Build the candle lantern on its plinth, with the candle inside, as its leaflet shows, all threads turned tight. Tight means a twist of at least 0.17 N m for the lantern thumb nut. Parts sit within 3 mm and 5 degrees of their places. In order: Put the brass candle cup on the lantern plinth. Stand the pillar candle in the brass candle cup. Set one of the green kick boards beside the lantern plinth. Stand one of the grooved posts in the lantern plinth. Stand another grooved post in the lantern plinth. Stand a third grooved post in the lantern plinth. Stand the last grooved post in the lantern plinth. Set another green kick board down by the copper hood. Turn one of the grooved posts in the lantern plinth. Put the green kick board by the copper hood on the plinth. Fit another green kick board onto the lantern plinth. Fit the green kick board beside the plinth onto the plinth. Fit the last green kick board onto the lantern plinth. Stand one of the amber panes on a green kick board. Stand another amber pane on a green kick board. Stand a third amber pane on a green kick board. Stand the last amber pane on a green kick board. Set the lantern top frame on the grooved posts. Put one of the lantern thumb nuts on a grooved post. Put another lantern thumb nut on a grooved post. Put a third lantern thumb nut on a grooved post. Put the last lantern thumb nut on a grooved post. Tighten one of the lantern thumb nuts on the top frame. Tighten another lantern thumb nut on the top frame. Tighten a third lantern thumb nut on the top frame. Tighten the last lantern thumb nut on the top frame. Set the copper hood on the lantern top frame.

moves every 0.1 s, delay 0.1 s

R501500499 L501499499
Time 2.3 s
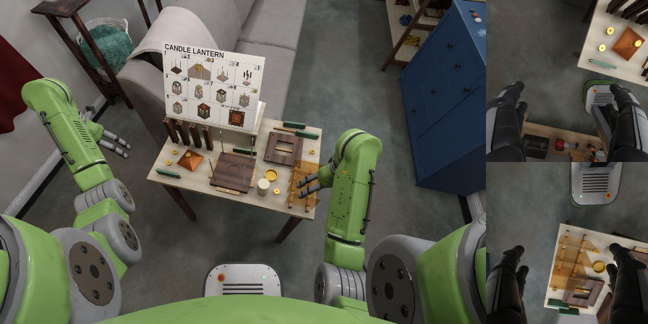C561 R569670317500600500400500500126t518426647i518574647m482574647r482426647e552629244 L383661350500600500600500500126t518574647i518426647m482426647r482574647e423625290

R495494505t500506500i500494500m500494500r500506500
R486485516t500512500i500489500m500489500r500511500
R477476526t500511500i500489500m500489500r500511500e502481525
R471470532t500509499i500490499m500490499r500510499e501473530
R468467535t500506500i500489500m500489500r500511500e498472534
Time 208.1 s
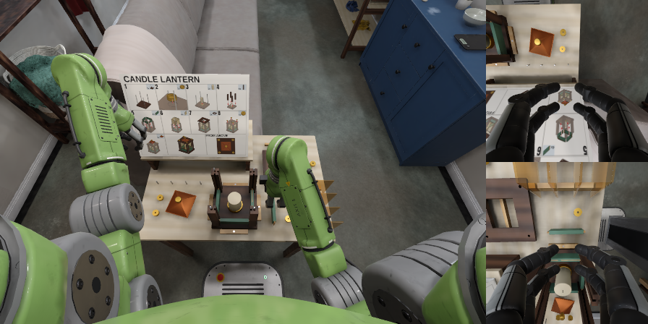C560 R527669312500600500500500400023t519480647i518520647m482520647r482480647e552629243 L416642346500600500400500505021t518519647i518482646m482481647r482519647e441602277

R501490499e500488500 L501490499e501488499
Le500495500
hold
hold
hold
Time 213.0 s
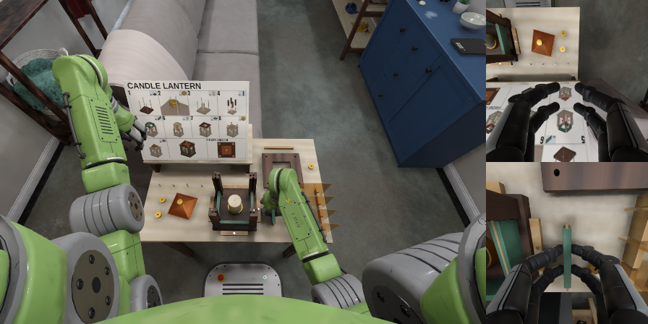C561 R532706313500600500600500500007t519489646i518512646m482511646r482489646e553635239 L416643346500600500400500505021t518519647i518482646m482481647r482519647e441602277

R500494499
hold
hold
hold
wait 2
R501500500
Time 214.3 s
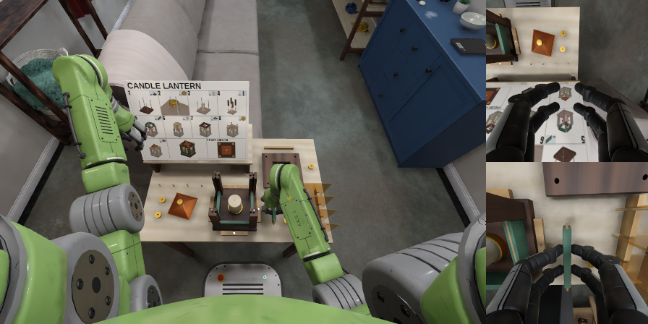C561 R532699313500600500600500497007t519489646i518512646m482511646r482489646e553634239 L416643346500600500400500505021t518519647i518482646m482481647r482519647e441602277

R491447504498530500500 L500499498
R484445508497537501500
R478448511497538501500
R472452515497538501500
R468454517498538501500e486479532
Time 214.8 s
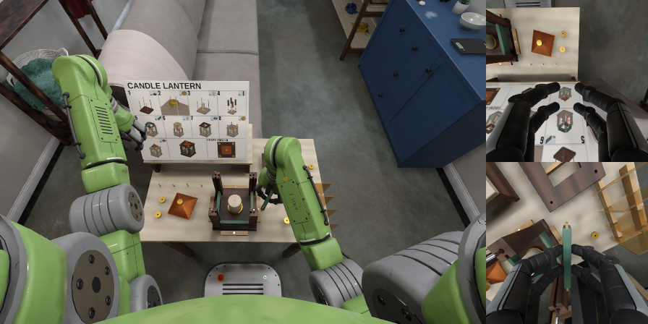C560 R525673317498600497584500445007t519489646i518512646m482511646r482489646e551627246 L416643346500600500400500505021t518519647i518482646m482481647r482519647e441602277

R465458519498539501500
R462462519498538502500
R459468520499538502500
R459474521499536502500
R465489518500531502500
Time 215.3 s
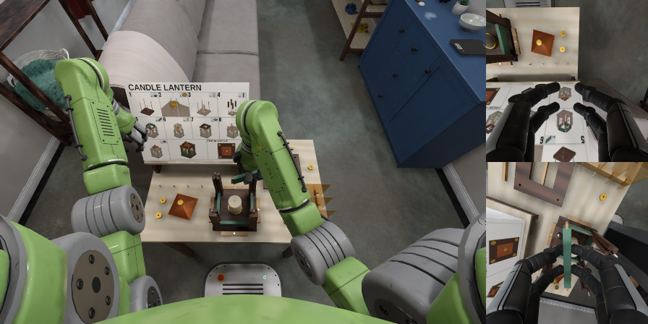C560 R505656327494600497529499404007t519489646i518512646m482511646r482489646e542620263 L416645346499600500400499505021t518519647i518482646m482481647r482519647e441603277

R475504513500523502500
R487519506500514502500
R497525501
R502519498
hold
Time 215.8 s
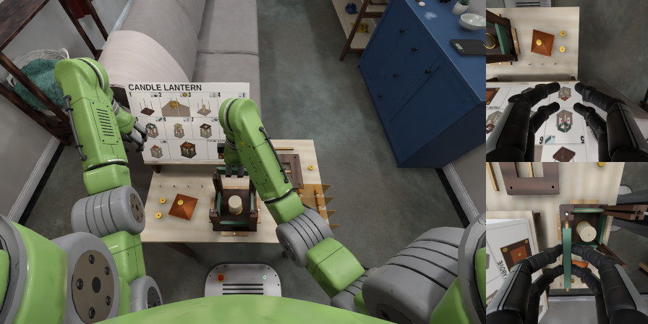C561 R496662332492600498501498400007t519489646i518512646m482511646r482489646e537626271 L416645346500600500400500505021t518519647i518482646m482481647r482519647e442603276

hold
hold
R501500499501500500500
R502500500 L501499499
R503501499
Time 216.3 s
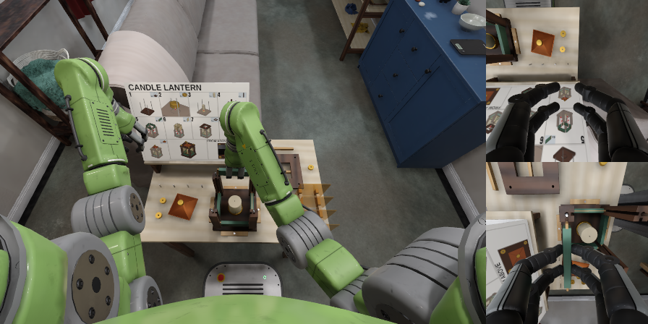C561 R496662332491600499501499400007t519489646i518512646m482511646r482489646e537628270 L416645346500600500400500505021t518519647i518482646m482481647r482519647e441603276

R502502499500500499500e501496499 Le500501501
R501504499e501497500
R501505499e501500500
R502507499e502502498
R503506499
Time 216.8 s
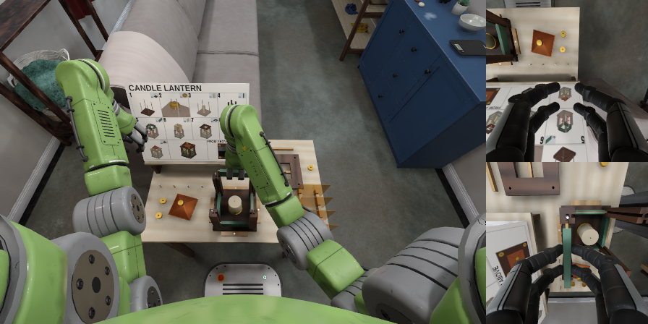C561 R496665332492600499501499400007t519489646i518512646m482511646r482489646e537628270 L416645346500600500400500505021t518519647i518482646m482481647r482519647e441604276

R503506499
R502506498
R500504499500500498500
R498503499500500495500
R498502499501500494500
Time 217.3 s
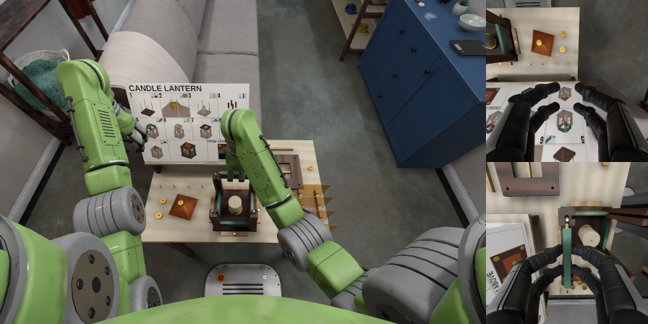C561 R496669332494600499501499400007t519489646i518512646m482511646r482489646e537629269 L416646346500600500400500505021t518519647i518482646m482481647r482519647e441605276

R498501499501500495500
R499500499500500497500
hold
hold
hold
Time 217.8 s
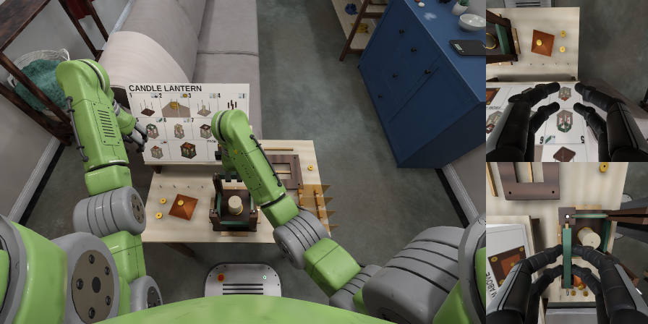C561 R496669332500600499501499400007t519489646i518512646m482511646r482489646e535628270 L416646346500600500400500505021t518519647i518482646m482481647r482519647e441605276

hold
R501511499
R501523499e501516499
R501530498
R501530499499500500500
R501530500495500500500
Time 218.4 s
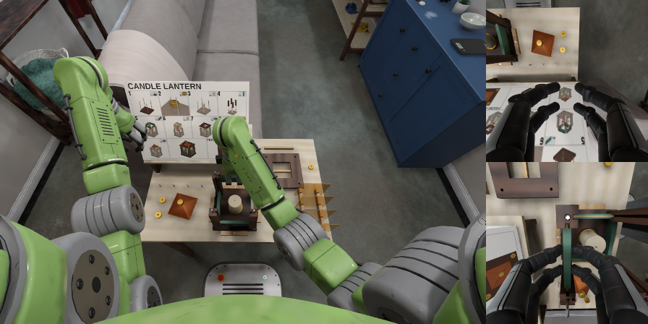C561 R496677332501600499501499400007t519489646i518512646m482511646r482489646e535631269 L416644346500600500400500505021t518519647i518482646m482481647r482519647e441603276

R501532501490500501500
R501532502487500501500
R502531502485500501500i500483492
R501531501486500501500
R501531501488500501500
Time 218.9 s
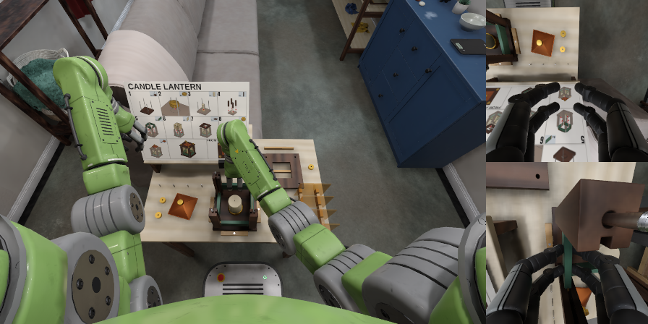C561 R496694333500597478501478403007t519490646i518513647m482512647r482489646e533632277 L416644346500600500400500505021t518519647i518482646m482481647r482519647e441603276

R501528500493500500500t500509496m500482492r500514494
R502523500
R502514499
hold
Ri500480491r500511496
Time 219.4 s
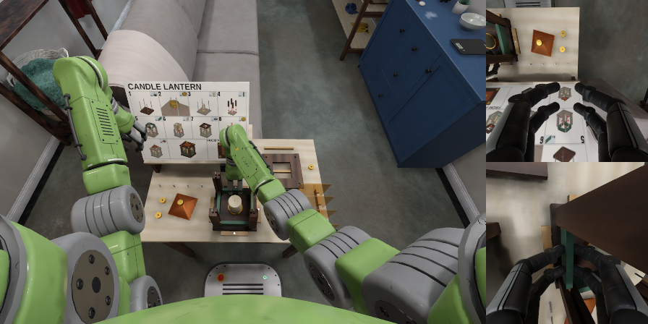C561 R496705333500595469501469405007t519491645i518514647m482513647r482490645e530631285 L416644346500600500400500505021t518519647i518482646m482481647r482519647e441603276

hold
R501500500
hold
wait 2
Rt500506498i500483492m500484492r500510497
Rt500503499i500493497m500493497r500504499
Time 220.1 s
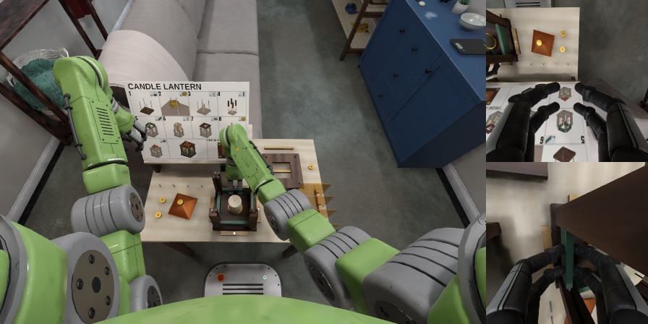C560 R496705334500595470501470405007t519491645i518514647m482513647r482490645e530631285 L416644346500600500400500505021t518519647i518482646m482481647r482519647e441603277

Rt500499500i500501500m500501500r500499500
Ri500501500
Rt500498500i500501500m500501500r500498500
Rt500498500i500501500m500501500r500498500
Rt500495500i500503499m500504499r500495500
Rt500494501i500504499m500504499r500494501
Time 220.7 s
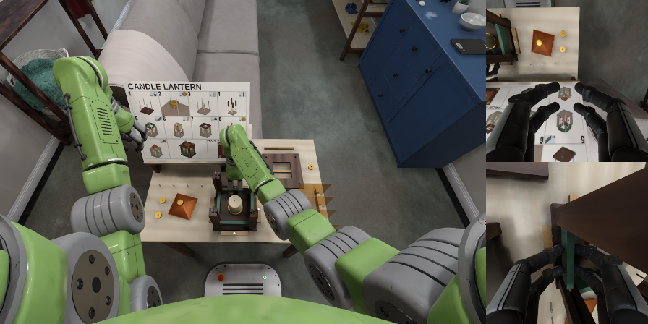C561 R496705333500595469501469405012t519489645i518517648m482516648r482488645e530631285 L416644346500600500400500505021t518519647i518482646m482481647r482519647e441603276

Rt500494501i500502499
Rm500501500r500497501
Ri500499500
Rt500499500r500498500
R501498499
R501487499r500499500
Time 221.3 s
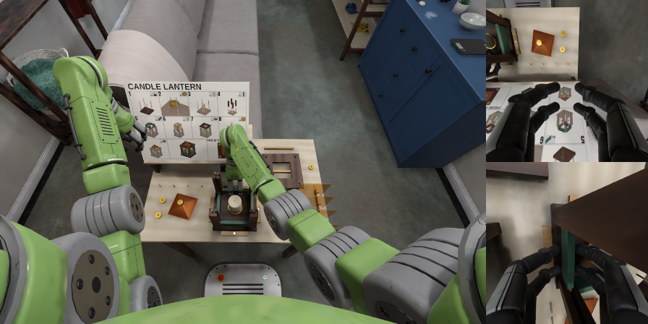C561 R496705333500595469501469405021t519482646i518519647m482519647r482482646e530631285 L416644346500600500400500505021t518519647i518482646m482481647r482519647e441603276

R501473498
R501460498
R501454498
R500450498505500500500
R500451497512500500500
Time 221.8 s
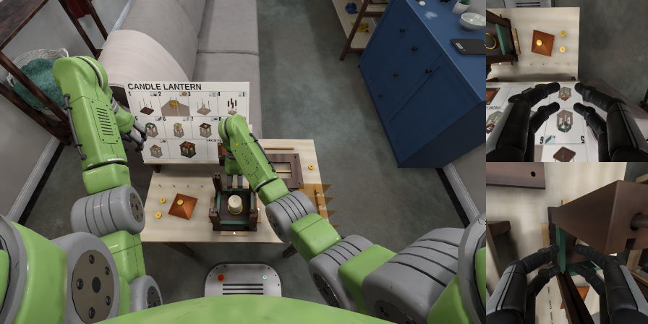C561 R496690333500595470501470405021t519481646i518519647m482519647r482481646e531628283 L416644346500600500400500505021t518519647i518482646m482481647r482519647e441603276

R501451496519500500500
R501451495522500500500
R503454498516500500500
R507460502
R520475513
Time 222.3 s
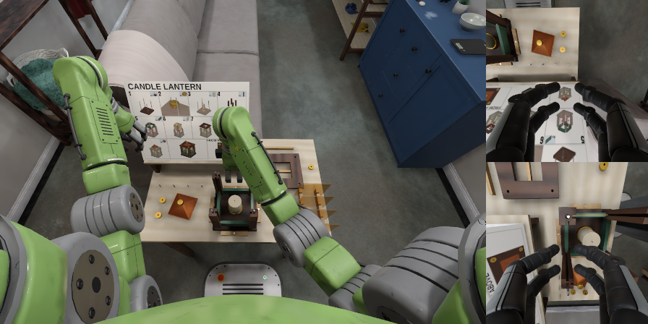C560 R496666333499600499500499400021t519481646i518519647m482519647r482481646e535626271 L416644346500600500400500505021t518519647i518482646m482481647r482519647e441603277

R535491525
R546503531
R550510533
R551514532501501499500
R551515532
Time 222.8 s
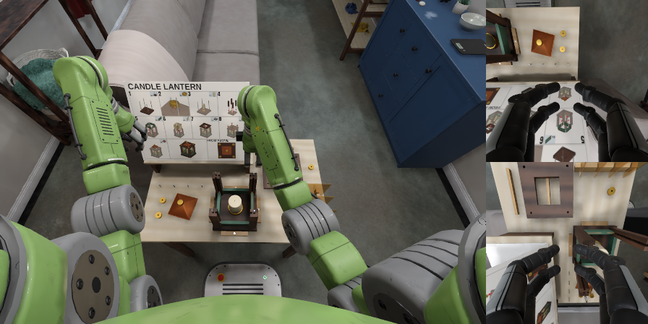C561 R513661345499600499501499400021t519481646i518519647m482519647r482481646e540622276 L416644346500600500400500505021t518519647i518482646m482481647r482519647e441603276

R551516533
R549517533
R549517533501501500500
R550517533
R545514530
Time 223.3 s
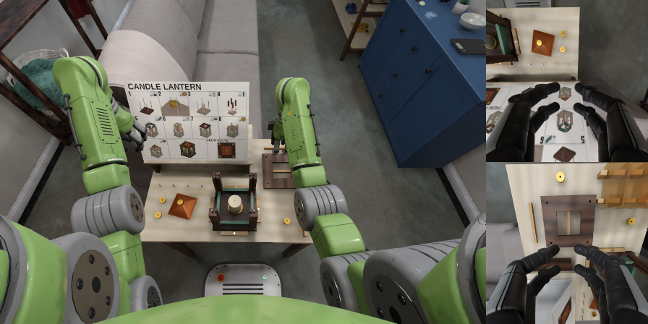C561 R539670363499600499499499400021t519481646i518519647m482519647r482481646e547623288 L416644346500600500400500505021t518519647i518482646m482481647r482519647e441603276

R537510524
R523504514
R509501505
hold
hold
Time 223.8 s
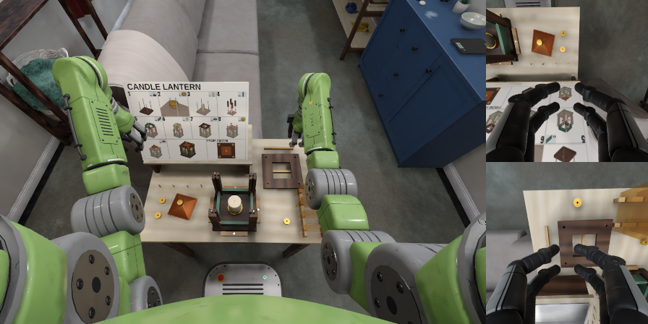C561 R554675373499600499499499400021t519481646i518519647m482519647r482481646e553620296 L416644346499600500400499505021t518519647i518482646m482481647r482519647e441603276

hold
hold
B498499500
R501499499 B489496500
B476490501
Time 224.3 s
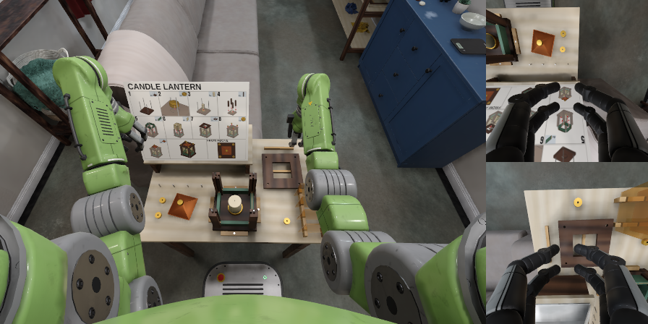C561 R554675373500600500499500400021t519481646i518519647m482519647r482481646e553621296 L416644346500600500400500505021t518519647i518482646m482481647r482519647e441603276

B463485501
B452480501
B445478501
B443476501
B446478501
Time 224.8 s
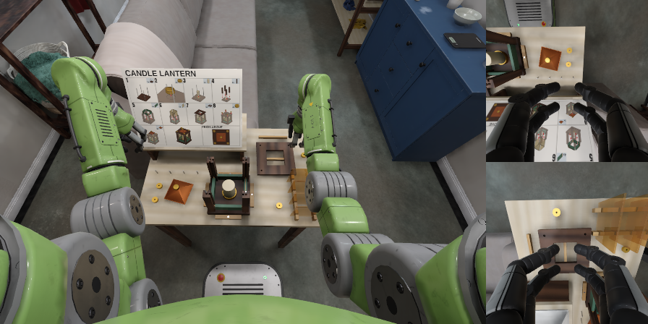C561 R555675372500600500499500400021t519481646i518519647m482519647r482481646e554621294 L416644345500600500400500505021t518519647i518482646m482481647r482519647e442603274

B453481501
B464485501
B477490500
B490496500
hold
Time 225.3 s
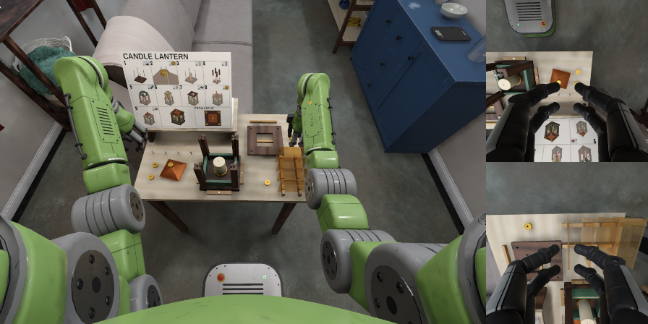C560 R554675374499600500499500400021t519481646i518519647m482519647r482481646e552621299 L415643347499600500400499505021t518519647i518482646m482481647r482519647e440603279

hold
hold
hold
hold
hold
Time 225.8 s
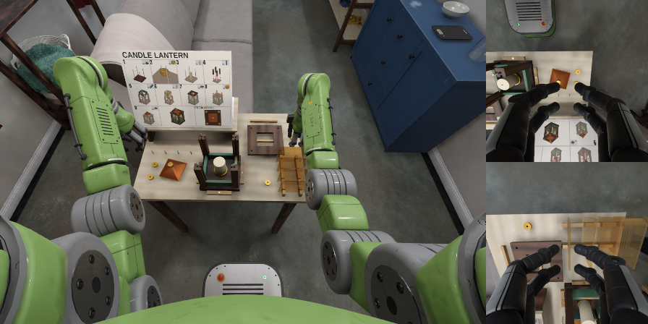C561 R555675372500600500499500400021t519481646i518519647m482519647r482481646e554620295 L416644346500600500400500505021t518519647i518482646m482481647r482519647e442603275

hold
hold
hold
R500500500m500499500
R501500499t500501500i500498500m500498500r500501500
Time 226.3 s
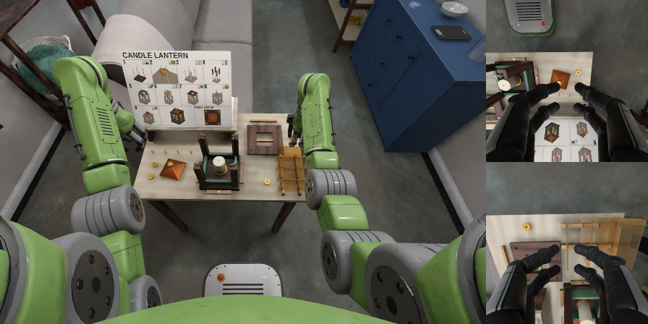C561 R554675373499600500499500400021t519481646i518519647m482519647r482481646e553620296 L416644346500600500400500505021t518519647i518482646m482481647r482519647e441603276

R502501499500501499500t500505499i500492498m500492498r500507498
Rt499500500i500499500m500499500r500501500
R501500499500500500500t500504499i500494498m500493498r500506499
Rt500499501i500502501m500502501r500499501
Rr500499501
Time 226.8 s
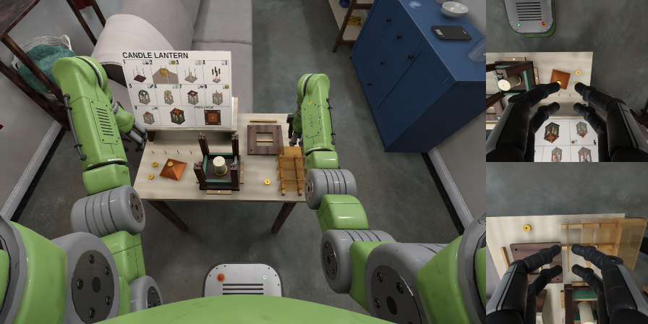C561 R555676373500600500498500400015t518484646i518515646m482515646r482484646e553621296 L416644346500600500400500505021t518519647i518482646m482481647r482519647e441603276

hold
hold
hold
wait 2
R501499498
hold
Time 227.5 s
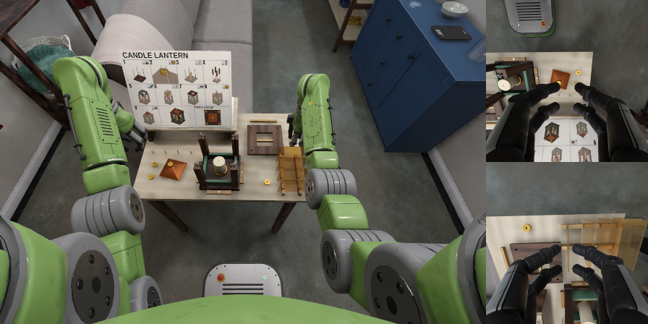C561 R555676373500600500498500400017t519483647i518516647m482516647r482484646e553621296 L416644346500600500400500505021t518519647i518482646m482481647r482519647e441603276

hold
hold
R499508498
R499518497
R499525497
R500526498
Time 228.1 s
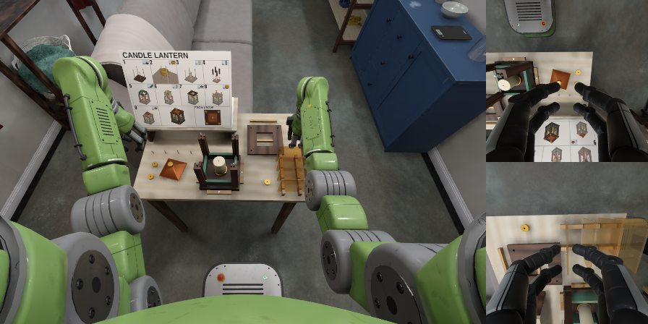C561 R555679373500600499498499400017t519483647i518516647m482516647r482484646e553622296 L416644346500600500400500505021t518519647i518482646m482481647r482519647e441603276

R500524499
R501519499
R501510499
hold
R500499498
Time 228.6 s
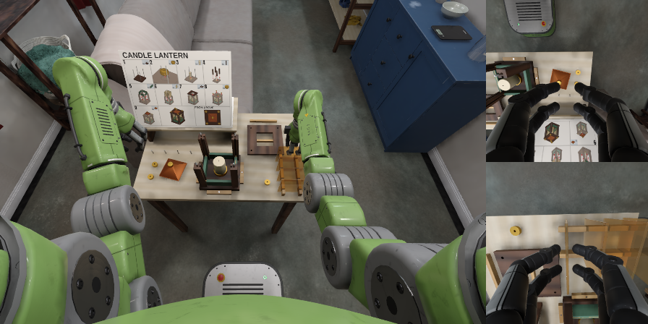C561 R555690373500600499498499400017t519483647i518516647m482516647r482484646e553625295 L416644346500600500400500505021t518519647i518482646m482481647r482519647e441603276

hold
Rt500503500i500497500m500497500r500502500
Rt500506500i500495500m500495500r500505500
R499499499i500495500m500495500
Rt500506500i500495500m500494500r500505500
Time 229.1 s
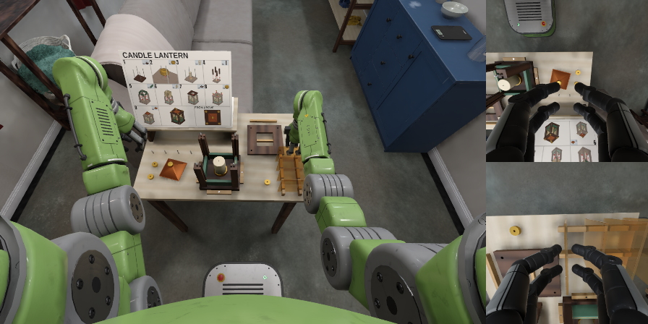C561 R555690372500600500498500400012t519486647i518514647m482514647r482485647e553625295 L416644346500600500400500505021t518519647i518482646m482481647r482519647e441603276

Rt500505500i500495500m500494500r500505500
Rt500505500i500495500m500494500r500505500
Rt500501500i500495500m500497500r500505500
Rt500502499i500498499m500497499r500501499
R500498499t500507496i500491495m500490495r500508496
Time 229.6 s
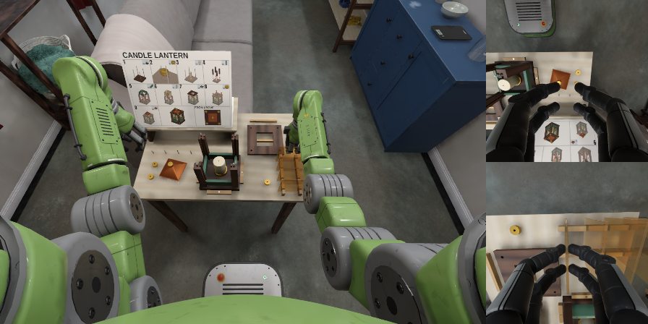C561 R554690372500600500498500400001t519491648i518509648m482509648r482491647e553625295 L416644346500600500400500505021t518519647i518482646m482481647r482519647e441603276

R500489499t500513494i500484492m500483491r500515492
R501478499t500515493i500480490m500479489r500520490
R501471499
R500472499t500514493
R500481499
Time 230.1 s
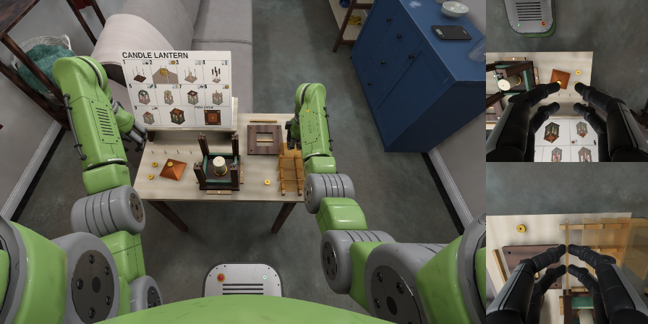C561 R554682372500600500498500400000t519493646i518508646m482507646r482493646e553624295 L416644346500600500400500505021t518519647i518482646m482481647r482519647e441603276

Ri500480490
hold
hold
hold
hold
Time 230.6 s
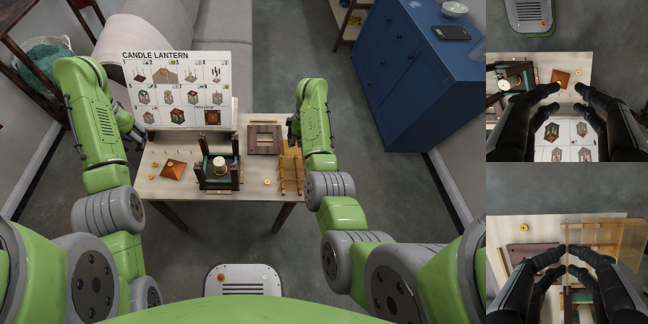C561 R554679372500600500498500400000t519493646i518508646m482507646r482493646e553622295 L416644346500600500400500505021t518519647i518482646m482481647r482519647e441603276

R500482498
R500465499500500501500
R497451500
R492447499500500501500
R479448499500500501500
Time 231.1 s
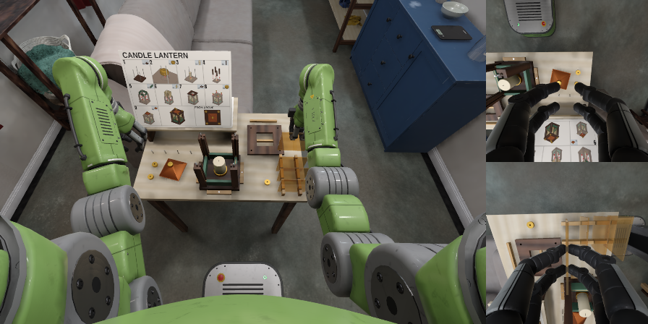C561 R553664373499600500498500400000t519493646i518508646m482507646r482493646e553618296 L416644346500600500400500505021t518519647i518482646m482481647r482519647e441603276

R467453499499500502500
R457460500
R452466500499499501500
R448471500500499501500
R447474500500500502500
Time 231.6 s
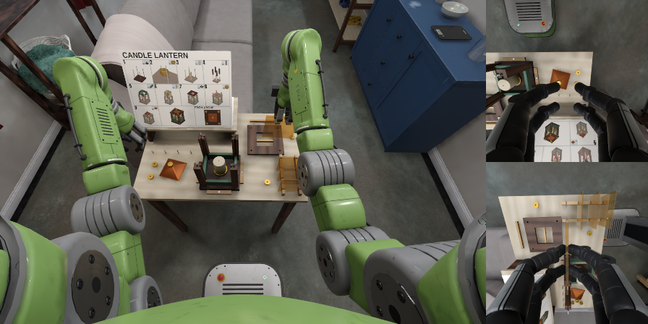C561 R534643373497600500499500400000t519493646i518508646m482507646r482493646e546606300 L416644346500600500400500505021t518519647i518482646m482481647r482519647e441603276

R447478499500500502500
R446481499500500502500
R445484499500499502500
R444486500500499502500
R444490500500500502500
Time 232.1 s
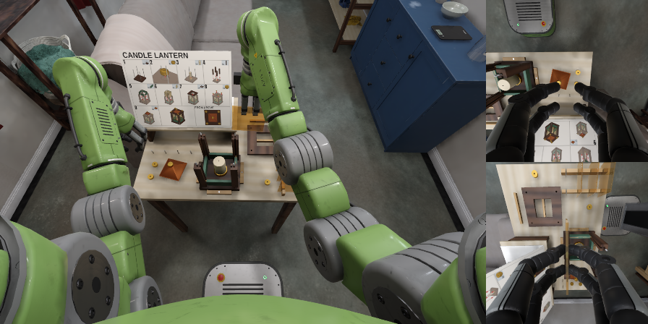C561 R505634374495600499499499400000t519493646i518508646m482507646r482493646e533598304 L416644346499600500400499505021t518519647i518482646m482481647r482519647e441603276

R446495500501500502500
R454503499501500502500
R465511499501500502500
R482521499
R496526499
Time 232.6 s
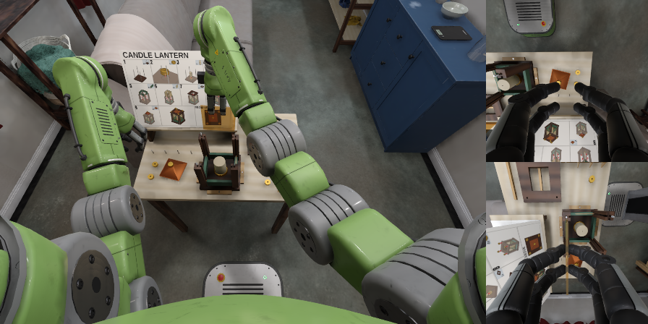C561 R481635374493600499500499400000t519493646i518508646m482507646r482493646e520595308 L416644346500600500400500505021t518519647i518482646m482481647r482519647e442603276

R502519498
hold
hold
hold
R502500499
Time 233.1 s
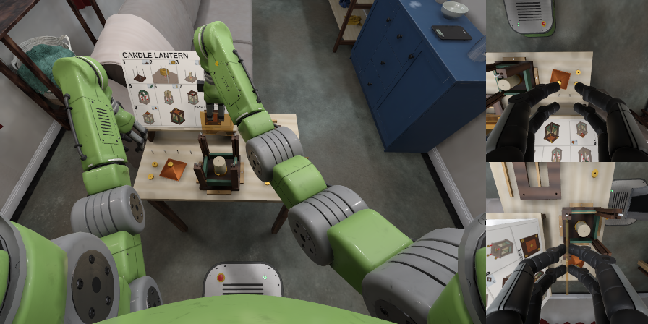C561 R481642374492600500499500400000t519493646i518508646m482507646r482493646e519600307 L416644346500600500400500505021t518519647i518482646m482481647r482519647e441603276

R502501499500499500500
R502504499
R502506499
R504507499
R505506498
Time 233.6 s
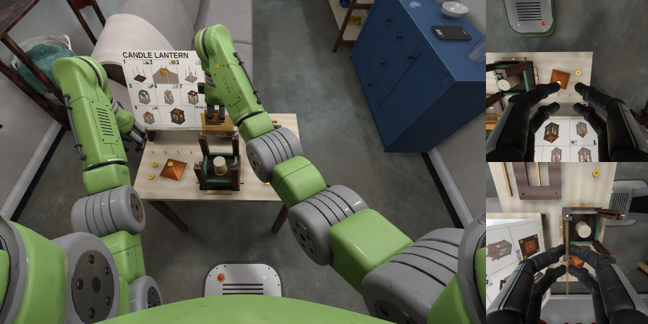C561 R481644375492600499500499400000t519493646i518508646m482507646r482493646e520600307 L416644346500600500400500505021t518519647i518482646m482481647r482519647e441603276

R504505498
R502505498
R498504499500500497500
R494503499500500495500
R493501499501500494500
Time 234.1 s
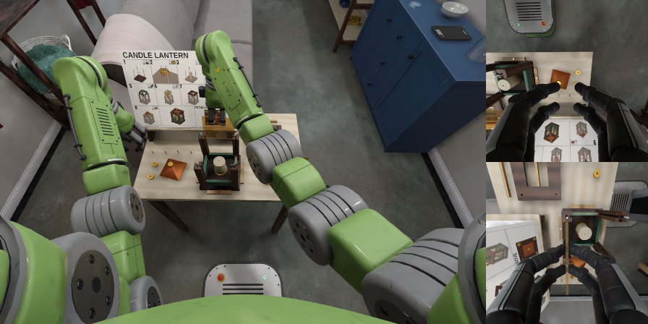C561 R481647375495600499500499400000t519493646i518508646m482507646r482493646e519602307 L416644346500600500400500505021t518519647i518482646m482481647r482519647e441603276

R495500498501500495500
R497498497
R500497498500500499500
R502499498
hold
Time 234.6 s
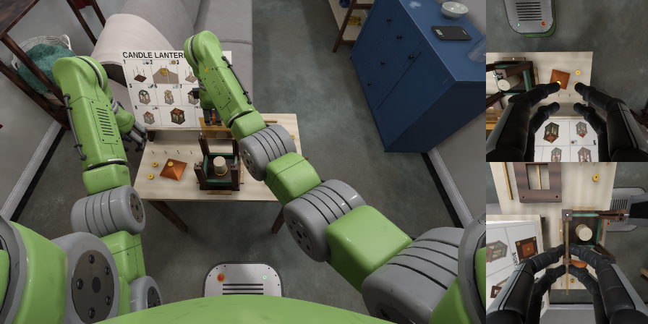C561 R479648375501600500500500400000t519493646i518508646m482507646r482493646e516598308 L416644346500600500400500505021t518519647i518482646m482481647r482519647e442603276

hold
hold
R501509498
R501520498
R502527498i500480489m500481490
